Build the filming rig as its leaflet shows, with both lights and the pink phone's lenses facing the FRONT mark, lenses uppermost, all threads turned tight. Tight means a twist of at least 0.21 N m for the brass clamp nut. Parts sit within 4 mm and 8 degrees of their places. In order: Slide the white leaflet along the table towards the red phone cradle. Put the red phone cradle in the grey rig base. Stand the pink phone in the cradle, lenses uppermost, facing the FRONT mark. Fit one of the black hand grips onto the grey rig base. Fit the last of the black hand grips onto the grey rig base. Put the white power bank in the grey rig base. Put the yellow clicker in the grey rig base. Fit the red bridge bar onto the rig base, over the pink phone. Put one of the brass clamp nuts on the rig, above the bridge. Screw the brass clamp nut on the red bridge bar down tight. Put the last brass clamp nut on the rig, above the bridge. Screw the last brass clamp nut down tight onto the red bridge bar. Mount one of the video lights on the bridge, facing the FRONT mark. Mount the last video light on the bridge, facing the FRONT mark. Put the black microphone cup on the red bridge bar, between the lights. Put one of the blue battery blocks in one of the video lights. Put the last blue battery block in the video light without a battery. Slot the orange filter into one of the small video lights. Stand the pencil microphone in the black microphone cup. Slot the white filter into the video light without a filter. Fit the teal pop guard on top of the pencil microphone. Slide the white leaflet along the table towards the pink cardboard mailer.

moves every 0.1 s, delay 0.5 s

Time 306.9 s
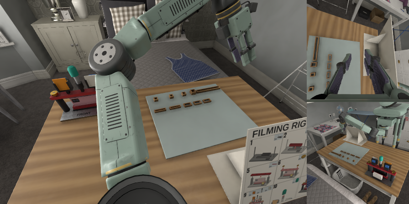C545 R579552355556580478521460411036e472542328 E488546

R558499497498498493500
R552499498498498494500
R534500499
R513500500
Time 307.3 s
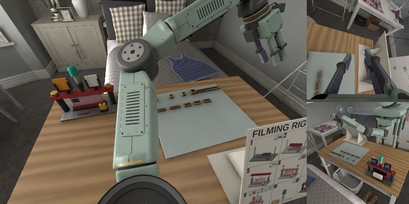C545 R603551353563574476519455413036e489544331 E488546

hold
hold
hold
hold
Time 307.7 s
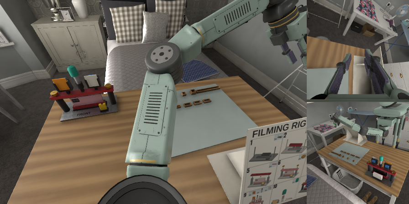C545 R626551350570567474516450415036e507546331 E488546

B499501500
B495506500
B490513500
B484521500
B479527499
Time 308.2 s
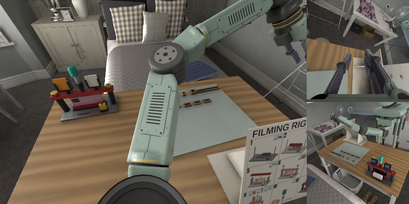C545 R627551351570567475517450415036e509546331 E488546

B475532499
B472536499
B470539500
B469540499
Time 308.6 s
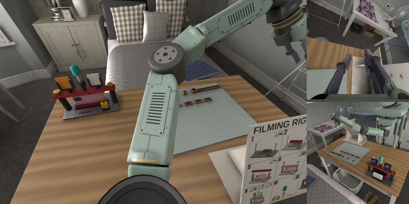C545 R627551351570567475517450415036e510546331 E488546

B468541499
B468540499
B471538500
B473535500
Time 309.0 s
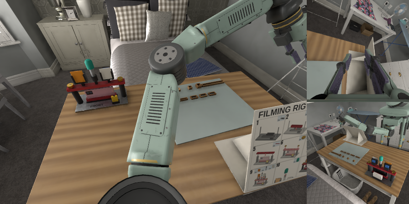C545 R627551351570567475517450415036e511546333 E488546

B477530499
B480525499
B485519500
B491512500
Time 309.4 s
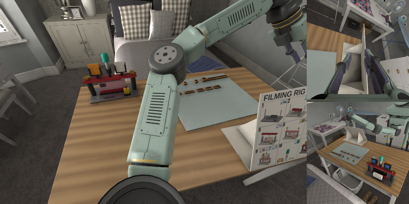C545 R627551351570567475517451415036e511546333 E488546

hold
hold
hold
hold
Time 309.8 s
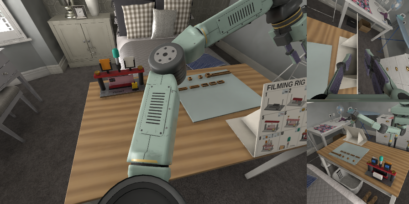C545 R627551351570567475517451415036e510546332 E488546

hold
hold
hold
R508508500
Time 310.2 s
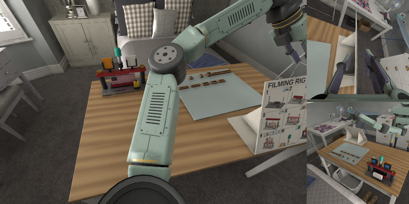C545 R627551351570567475517451415036e509546330 E488546

R516517499
R522523498
R523523497
R522523495
R522521494
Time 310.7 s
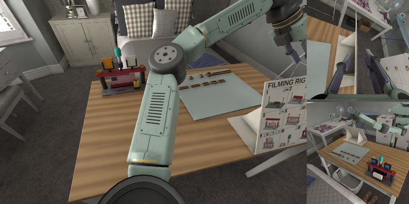C545 R628551351570567475517451415036e509546331 E488546

R520519493
R519518493
R515514495
R511510497
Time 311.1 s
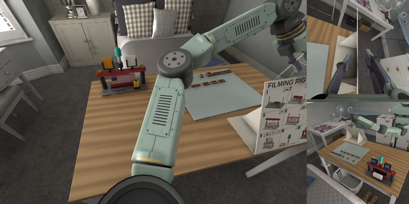C545 R637561350570567475516450415036e515550331 E488546

R505505499
R502502499
hold
R500500499500500500464
